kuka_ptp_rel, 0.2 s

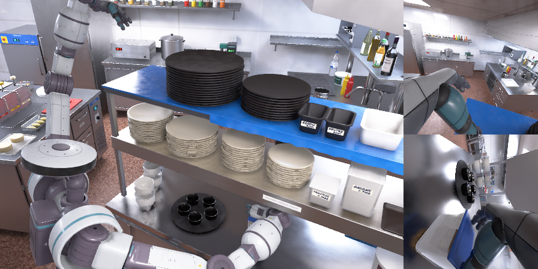R joints 76 36 -58 56 -60 64 47, 910 -210 109, 64 38 -67, -46 89 6, 112, tips 21 -13 152, 30 123 154, 6 116 154. L joints 168 46 -88 52 79 -106 64, 553 531 1022, 51 -36 -78, -59 -81 -1, 119, tips 21 14 152, 30 -130 154, 6 -130 154. Torso joints 540. Camera -107 -1055 1327, 51 70 -49, 81 -58 1

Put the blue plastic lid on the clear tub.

R: PTP_REL {A1 -0.15, A2 -0.03, A3 0.00, A4 -0.02, A5 0.00, A6 -0.10, A7 -0.13}
R: GRIP(97.6)
